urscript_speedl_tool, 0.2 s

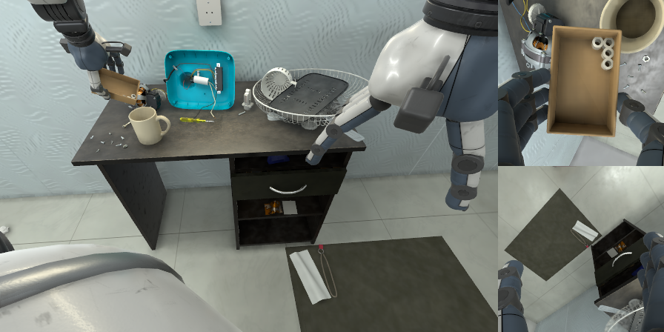R 153 197 190, 0 100 0, -83 0 56, 126, tips 0 -75 145, 23 74 147, 0 74 147, -23 74 147. L -393 317 642, -13 90 42, 0 42 -91, 68, tips 0 45 145, 23 -40 147, 0 -40 147, -23 -40 147. Camera 1259, 0 72 70, 100 0 0

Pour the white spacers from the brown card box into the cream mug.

speedl(in_tool([0.000, 0.000, 0.000, 0.00, 0.00, 0.00]), a=5) # right
rq_move(0) # right
set_thumb([0.000, 0.000, 0.000]) # right
set_index([0.000, 0.000, 0.000]) # right
set_middle([0.000, 0.000, 0.000]) # right
set_ring([0.000, 0.000, 0.000]) # right
speedl(in_tool([0.011, -0.002, -0.010, 0.15, -0.17, 0.13]), a=5) # left
rq_move(148) # left
set_thumb([0.000, 0.000, 0.000]) # left
set_index([0.000, 0.000, 0.000]) # left
set_middle([0.000, 0.000, 0.000]) # left
set_ring([0.000, 0.000, 0.000]) # left
